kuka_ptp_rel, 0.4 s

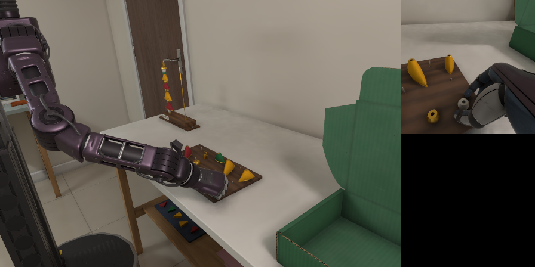R joints -1 55 1 55 103 -32 -8, 435 -534 23, 36 45 -82, 78 -63 0, 14, tips 12 21 105, 13 58 105, 5 37 63, -8 34 56, -18 33 51. Torso joints 712. Base. Camera 110 -1112 458, 42 83 -38, 87 -48 -9

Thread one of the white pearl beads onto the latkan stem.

PTP_REL {A1 -0.16, A2 0.06, A3 0.19, A4 -0.01, A5 0.15, A6 -0.10, A7 -0.15}
GRIP(2.2)
SET_thumb({thumb_x 0.0, thumb_y 9.6, thumb_z 0.0})
SET_index({index_x 0.2, index_y -6.8, index_z 0.1})
